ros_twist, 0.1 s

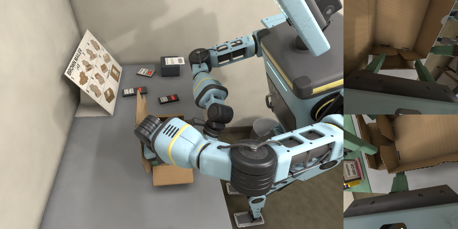R 434 142 62, 38 38 -84, 0 -91 -41, 0. L 544 170 97, -30 0 -95, -95 -1 30, 81. Base. Camera 567 600 801, -5 -69 -72, -100 7 0

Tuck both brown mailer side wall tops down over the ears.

right_twist: {linear: {x: 0.027, y: 0.003, z: 0.000}, angular: {x: 0.00, y: 0.00, z: 0.00}}
right_gripper: {position: 0.000}
left_twist: {linear: {x: -0.007, y: 0.005, z: -0.016}, angular: {x: 0.01, y: -0.58, z: -0.03}}
left_gripper: {position: 0.082}
cmd_vel: {linear: {x: 0.000, y: 0.000}, angular: {z: 0.00}}
